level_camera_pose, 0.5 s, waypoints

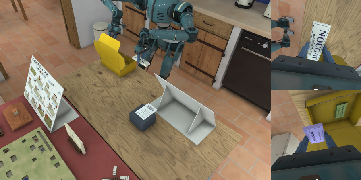R -189 836 1433, -30 90 -30, 71 0 -71, 53. L 44 864 1219, -8 100 -1, -70 -6 -71, 44. Base. Camera 1816, 0 69 72, 100 0 0
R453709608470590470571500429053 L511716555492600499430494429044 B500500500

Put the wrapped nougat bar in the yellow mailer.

R460735594470590469572500430043 L511716555492600499430494429035
